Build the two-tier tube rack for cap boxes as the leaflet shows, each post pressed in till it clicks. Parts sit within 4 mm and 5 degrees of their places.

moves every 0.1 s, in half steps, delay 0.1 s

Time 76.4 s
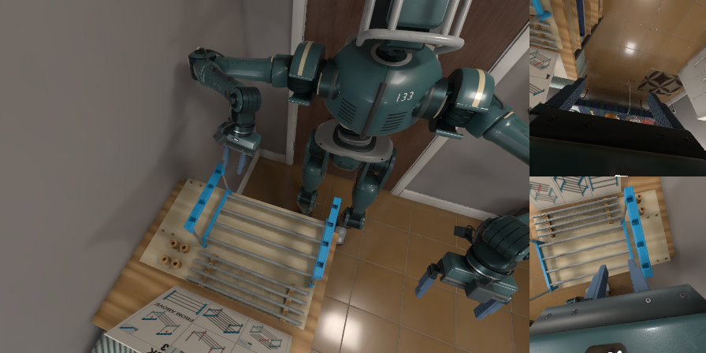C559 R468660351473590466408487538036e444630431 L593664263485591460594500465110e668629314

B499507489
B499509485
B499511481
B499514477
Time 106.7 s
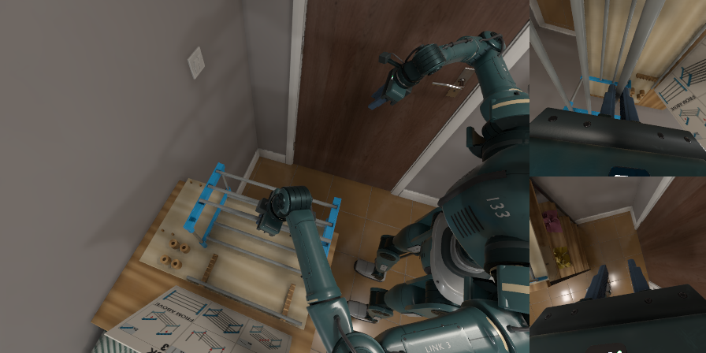C559 R582660416467590528541487590036e663630438 L488679319461591515466501406010e531633239

L497514501
L495510502
L495508502
L495510502
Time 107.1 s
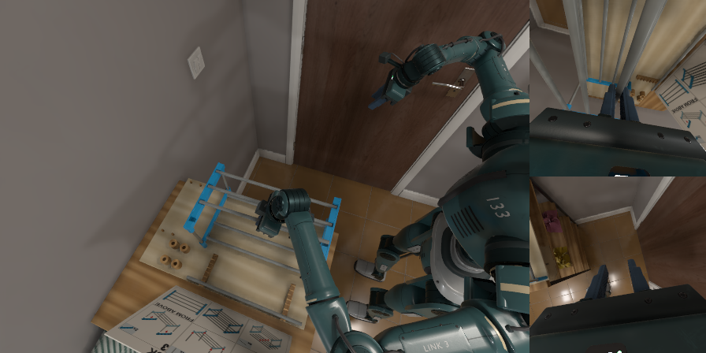C559 R582660416467590528541487590036e663630438 L487682319461591515466501406010e531635240

L497510501501500503500
L500512500502500505500
L501510498
L503508499501500503500
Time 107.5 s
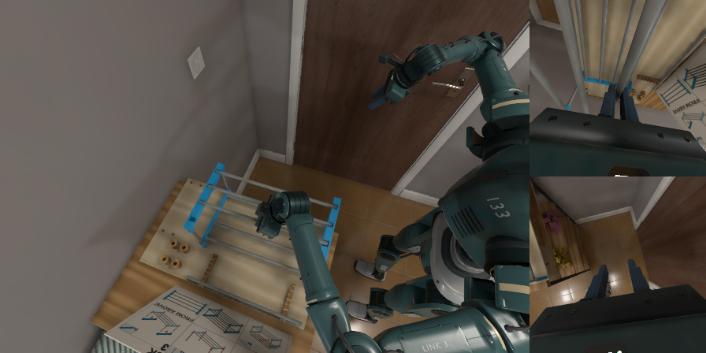C559 R582660416467590528541487590036e663630438 L487685319458589516466501406010e531636239

L503506499
hold
L500502500499500497500
hold
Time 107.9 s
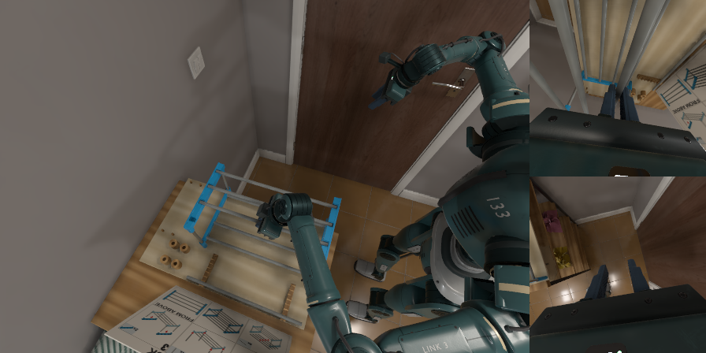C559 R582660416467590528541487590036e663630438 L487685319457589516466501406010e531637238

hold
L500502500500500500513
hold
L500502500
